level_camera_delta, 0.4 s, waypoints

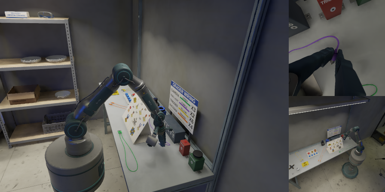R 163 874 1037, 22 98 1, -35 8 -93, 10. Base. Camera 957, 1 43 90, 100 -3 0

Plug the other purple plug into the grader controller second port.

R557484524518549503490
